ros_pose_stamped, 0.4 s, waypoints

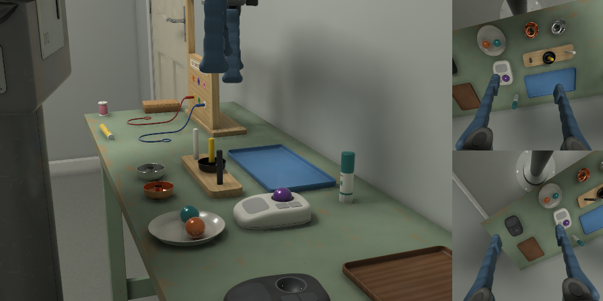R 354 -217 317, 0 0 -100, 12 99 0, 124. L 405 95 246, 0 0 -100, 12 99 0, 124. Camera 303 -968 421, 8 95 -30, 100 -8 -1
right_pose: {position: {x: 0.3542, y: -0.2175, z: 0.3171}, orientation: {x: -0.062, y: -0.998, z: 0.000, w: 0.000}}
right_gripper: {position: 0.1240}
left_pose: {position: {x: 0.4048, y: 0.0953, z: 0.2458}, orientation: {x: 0.062, y: 0.998, z: 0.000, w: 0.000}}
left_gripper: {position: 0.1240}

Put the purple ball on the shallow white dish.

right_pose: {position: {x: 0.3613, y: -0.2062, z: 0.3120}, orientation: {x: -0.084, y: -0.996, z: 0.000, w: 0.000}}
right_gripper: {position: 0.1110}
left_pose: {position: {x: 0.4044, y: 0.1069, z: 0.2489}, orientation: {x: 0.062, y: 0.998, z: 0.000, w: 0.000}}
